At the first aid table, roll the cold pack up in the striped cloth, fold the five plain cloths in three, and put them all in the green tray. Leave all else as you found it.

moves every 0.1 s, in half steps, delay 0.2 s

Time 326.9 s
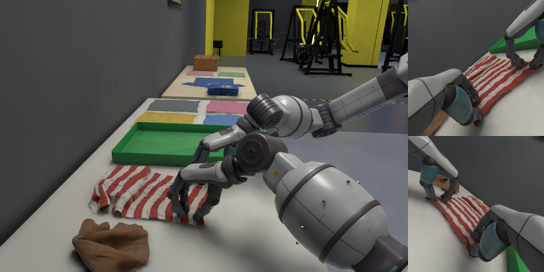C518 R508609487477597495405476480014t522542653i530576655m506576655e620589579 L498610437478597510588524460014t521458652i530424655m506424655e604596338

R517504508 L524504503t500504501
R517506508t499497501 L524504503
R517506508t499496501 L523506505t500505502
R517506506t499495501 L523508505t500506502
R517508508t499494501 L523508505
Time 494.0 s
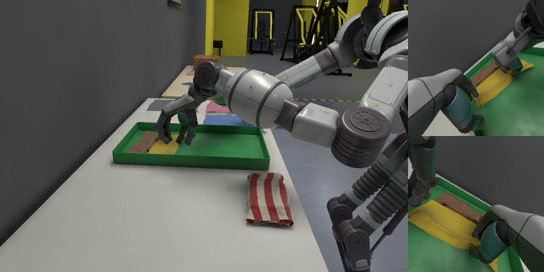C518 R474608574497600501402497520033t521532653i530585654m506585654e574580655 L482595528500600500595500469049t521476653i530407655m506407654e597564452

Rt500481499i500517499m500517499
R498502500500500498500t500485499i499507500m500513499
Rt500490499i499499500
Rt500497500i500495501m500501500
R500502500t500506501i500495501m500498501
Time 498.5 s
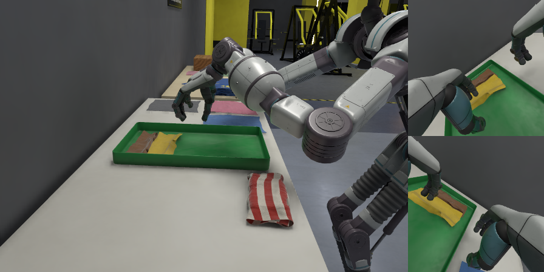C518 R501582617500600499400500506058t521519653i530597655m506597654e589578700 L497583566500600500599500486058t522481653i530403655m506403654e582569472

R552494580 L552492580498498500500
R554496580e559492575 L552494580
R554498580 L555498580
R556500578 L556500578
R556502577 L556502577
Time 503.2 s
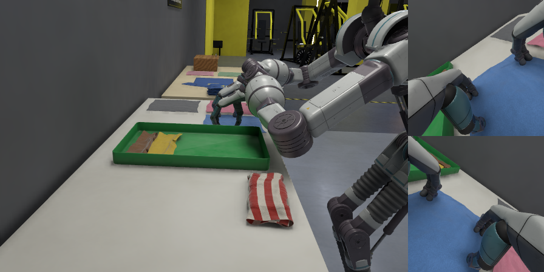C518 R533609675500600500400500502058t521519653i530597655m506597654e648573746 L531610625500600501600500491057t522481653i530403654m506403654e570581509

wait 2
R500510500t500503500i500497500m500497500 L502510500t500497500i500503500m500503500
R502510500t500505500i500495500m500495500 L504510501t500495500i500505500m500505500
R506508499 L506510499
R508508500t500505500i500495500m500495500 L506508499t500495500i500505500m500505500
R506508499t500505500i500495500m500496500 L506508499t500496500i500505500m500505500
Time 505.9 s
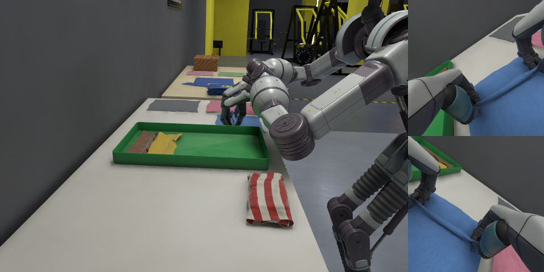C518 R539609675501600500400501502001t521545654i530565655m506568655e653570748 L537610624501600501600499491002t522455653i530434654m506432654e571583509

Rm500495500 Lt500495500i500504499m500505500
Rt501511497i499492498m500498499 Lt500496499m500501499
R500508502t502519494i499488495m500497497 Lt501489497i499510497m500503498
Rt502524492i499485494m500496497 Lt501482494i499515494m501506497
Lt502480493i499516494m501507497
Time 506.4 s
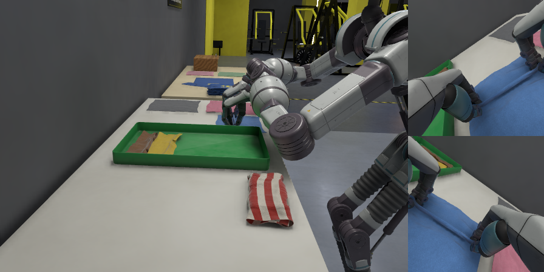C518 R539609675501600500400501502000t521547654i530565656m506563654e653570748 L537610624501600501600499491000t522455654i530436655m506436654e571583509

hold
hold
R500504502 L498506500
R500500502 L500500500
R500492502 L500494500
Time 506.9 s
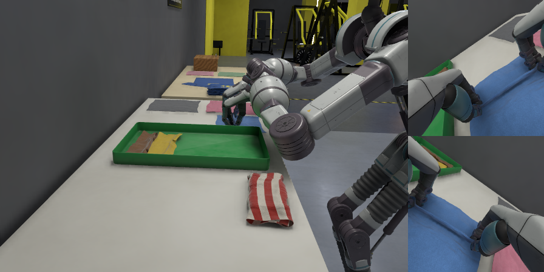C518 R539609675501600500400501502000t521548654i531565656m506562654e653570748 L537610624501600501600499491000t522455654i532437655m506438654e571583509

R502484500 L502486498
R504478501 L504478499
R504476499 L506474499
R504474501 L506474499
R506476501 L504476499
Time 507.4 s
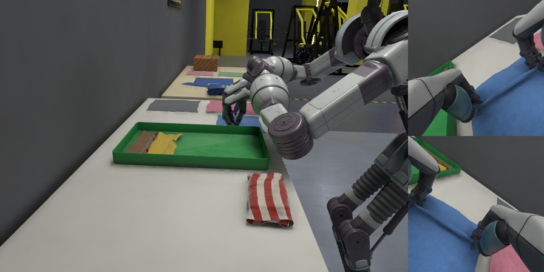C518 R540605675501600500400501502000t521548654i531565656m506562654e653568749 L538606624501600501600499491000t522455654i532437655m506439654e570582510

R506478501 L504480499
R504480499 L504482499
R502484498 L504486499
R502490500 L502490498
R500496500
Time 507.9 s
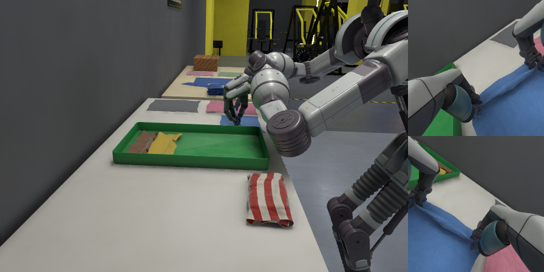C518 R541599675501600500400501502000t521548654i531565656m506562654e652566750 L539601624501600501600499491000t522455654i532437655m506439654e569581511

L500498500
hold
hold
R498506500 L498506500
R496512501 L494512501e499498496
R494520501 L492520500e501500494
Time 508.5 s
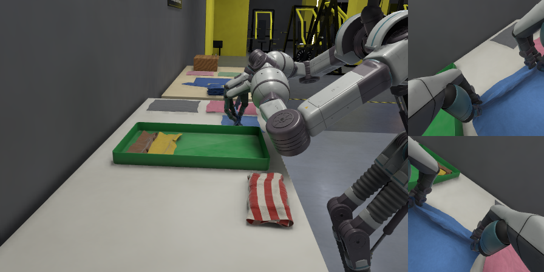C518 R541599675501600500400501502000t521548654i531565656m506562654e652566750 L539600624501600500600499491000t522455654i532437655m506439654e569581511

R489526502 L488524499500500502500e503504495
R487528501 L487528501e505508495
R487528501500498502500 L487528501
R490522500 L489522502
R494516499 L494516501
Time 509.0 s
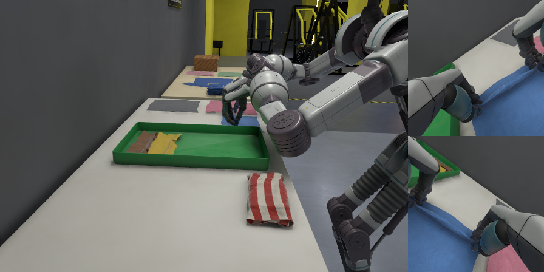C518 R539605675501600500400501502000t521548654i531565656m506562654e652569748 L536606624501600500600499491000t522455654i532437655m506439654e570582510

R498508500 L498510500
hold
L500500500
hold
hold
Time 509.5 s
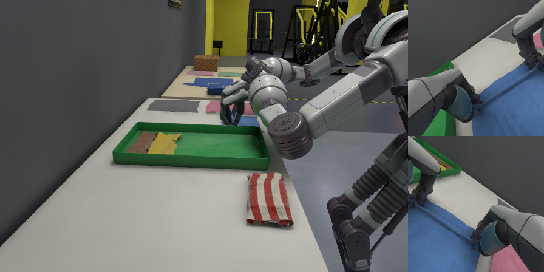C518 R537607675500600500400500501000t521548654i531565656m506562654e652570748 L535609624501600500600499491000t522455654i532437655m506439654e570583509

hold
Rt502517494i498488495m500500499 Lt501484495i498510496m500500499
Rt501499498i499508501m500514501 Lt500501499i499490502m499486502
Rt500478500i499524500m500523501 Lt500520500i499475501m500476501
Rt501471500i500529499m500528501 Lt500527500i499468500m500472501
Rt500473501m500518500 Lt500524500m500483500
Rt500487500i500513499m500513500 Lt500511500i500485498m500486500
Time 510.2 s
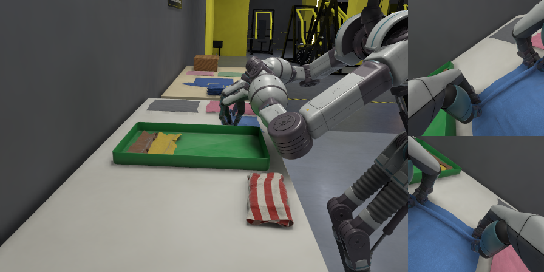C518 R537607675500600500400500501021t521538653i530579656m505579655e652570748 L535609624500600500600500491021t522464654i530424657m506421655e570583509

Li500494499
Ri500502500
hold
hold
hold
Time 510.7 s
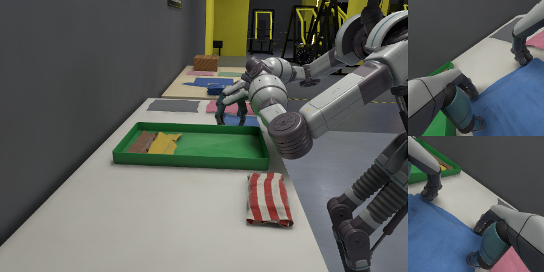C518 R537607675500600500400500501058t521518654i530597655m505597655e652570748 L535609624500600500600500491058t521481654i530403654m506403655e570583509

hold
R500498500
L500498500
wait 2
R500498500 L500500500
L500498500
hold
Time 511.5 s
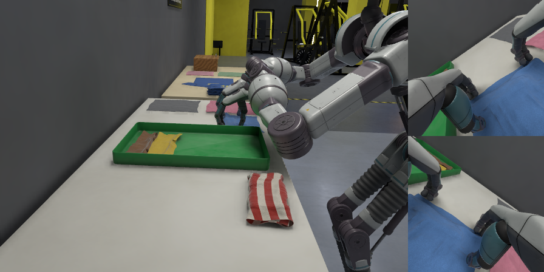C518 R537607675500600500400500501058t521518654i530597655m505597655e652570748 L535608624500600500600500491058t521481654i530403654m506403655e570582509

L500498500
R500498500
hold
L500498500
hold
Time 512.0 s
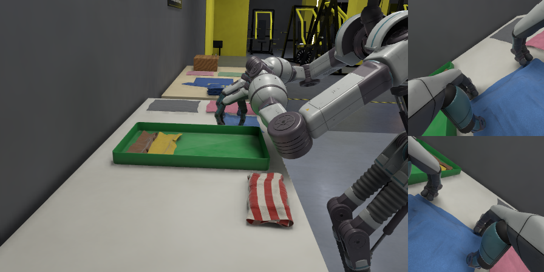C518 R537607675500600500400500501058t521518654i530597655m505597655e652570748 L535608624500600500600500491058t521481654i530403654m506403655e570582509

R500498500
L500500500
L500498500
R500498500
hold
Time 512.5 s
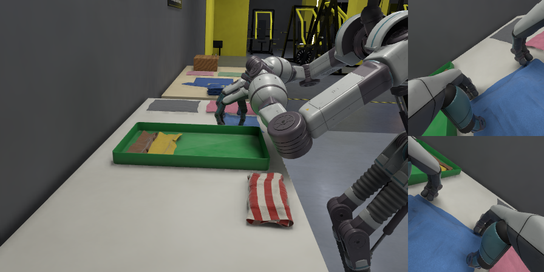C518 R537606675500600500400500501058t521518654i530597655m505597655e652570748 L535607624500600500600500491058t521481654i530403654m506403655e570582510

hold
L500498500
hold
hold
hold
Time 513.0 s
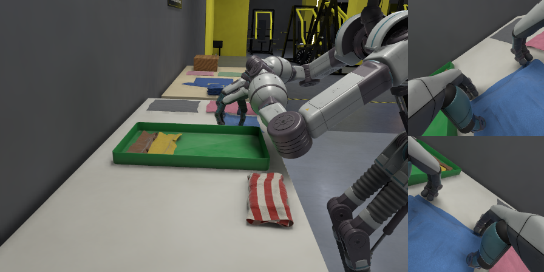C518 R537606675500600500400500501058t521518654i530597655m505597655e652570748 L535607624500600500600500491058t521481654i530403654m506403655e570582510

R496502499501500496500 L500502500499500496500
R494502501502500492500 L498504500500500492500
R494504501501500488500 L498504500498500489500
R494504499501500488500 L498504500498500489500
R494504499501500488500 L498504500498500489500
R494502499500500490500 L498504500500500490500
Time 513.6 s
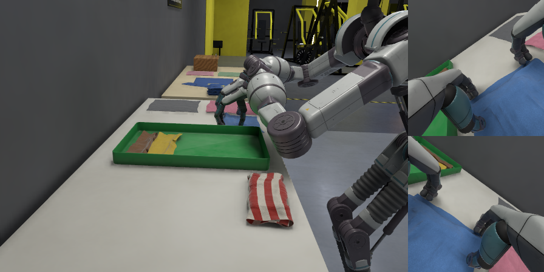C518 R537607675507600500400507501058t521518654i530597655m505597655e647571746 L535608624507600499599493491058t521481654i530403654m506403655e570582511

R496502499
L500500500
hold
hold
L500502500
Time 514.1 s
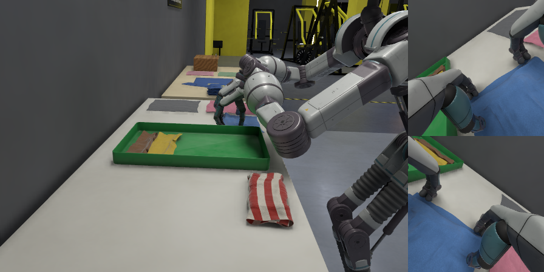C518 R536607675512599500401512501058t521518654i530597655m505597655e644572745 L535608624512599499599488491058t521481654i530403654m506403655e570582511

R500504500 L500506500
R500506500 L500506500
R502506500 L500504500
R502504500 L500502500
L500504500
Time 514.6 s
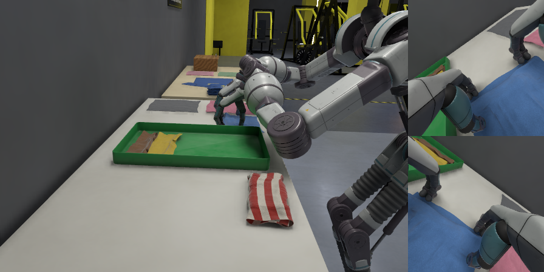C518 R536608675512599500401512501058t521518654i530597655m505597655e645572745 L535609624512599499599488491058t521481654i530403654m506403655e570583511

R500504500 L500504500498500500500
hold
R500504500500500498500
Rm501501500
hold
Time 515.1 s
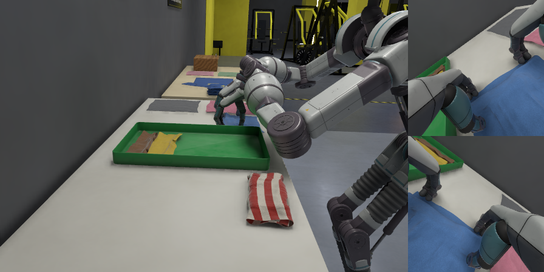C518 R536608675511599500401511501058t521518654i530597655m505597655e645572745 L535609624511599498599489491058t521481654i530403654m506403654e570583511

R496502501 L498502500
R492504500 L492502500
R484504500 L484504500
R477504501i499501500 L477504501
R473504502m499501500 L473504502
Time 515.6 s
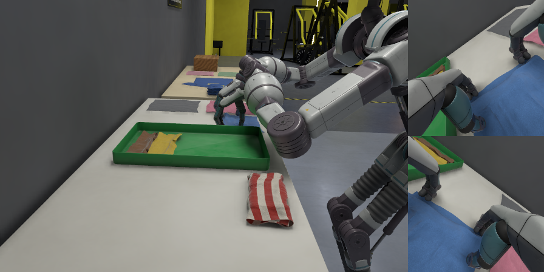C518 R535608675512599500401512501058t521518654i530596655m506597655e644573744 L534609624511599498599489491057t521481654i530403654m506403654e570582512

R471504502 L471504502m500498501
R471506502i500502500 L469506501i500498501
R471506502m500501500 L469506501
R471506500i501503500 L471506502m499497501
R469506501 L471506502i500497500
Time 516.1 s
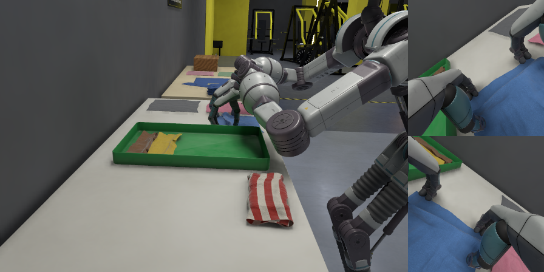C518 R528608675512599500401512501058t521518654i529595654m506597654e639575742 L527609624511599498599489491057t521481654i530405655m506404654e569581512

R469506501i501503500 L469506501i500496500
R469506501i500503500 L469506501m500497500
R471506502 L469506503
R471506502i500503500 L469506501
R471506502i500503501 L469506501
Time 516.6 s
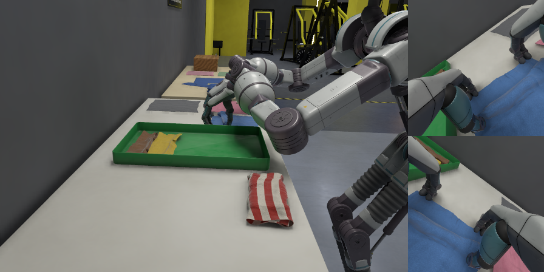C518 R521608676512599500401512501058t521518654i530597654m506597654e633577739 L520609625511599498599489491058t521481654i530403655m505402654e568580514

R469506501 L469506501
R469506501 L469506501
R469508501 L469506501i499497500m501499500
R473508500 L473506500m501499501
R479506501 L479506501
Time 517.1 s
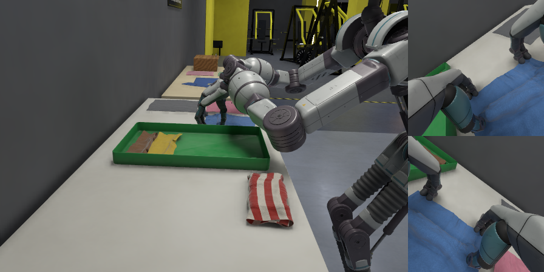C518 R514608676512599500401512501059t521518654i530597655m506598654e628578735 L512609625511599498599489491058t521481654i530403655m506402654e566579516

R485506501i501504500 L485506501i500497500
hold
hold
Li501498501
Rm500500501
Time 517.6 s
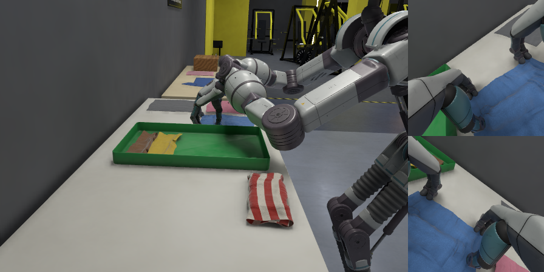C518 R511608676512599500401512501059t521518654i530598654m506598654e626578734 L510609625511599499599489492058t521481654i529402654m506403654e566578516

R498504500t500503499i500497500m500497500 L500504502t500497499i501503500m499502500
R500498500t500505499m500499500 L500498502500500498500t500495499
R502490500t500501500i500499500m500499500 L502490500t501489498i500507499m500504499
R506484499t500501500i500499500 L506484499500500500500t501483498i500511499m500506499
R516484500499502504500t500506500i500496500m500497500 L516484500501500504500t501487498i500508499
R529492498500502508500t501500500i500499500m500499500 L529492500501500506500t499508501i500496500m500498500
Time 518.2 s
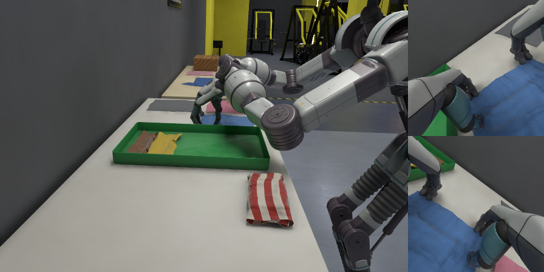C518 R511607676512599500401512501055t521521653i530596654m506596655e626578734 L510608625511599499599489492042t522470652i530409654m506407654e565578516

R537498498500500510500t500499500i500499500m500499500 L539498499500500508500i500493501m500496501
R533500497500500508500 L535500500500500508500
R518502500 L518502500
R504502499t500499500 Le499496496
R498502500 L498502500
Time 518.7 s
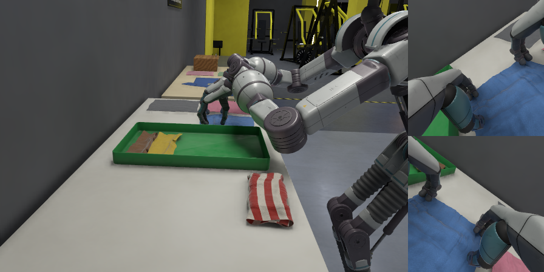C518 R519605676505600500400505502052t521522653i530594654m506595654e634577738 L517606625505600500600495492052t521478653i530406655m506405655e568580514

hold
hold
hold
R500502500 L500502500
R500508500 L500508500
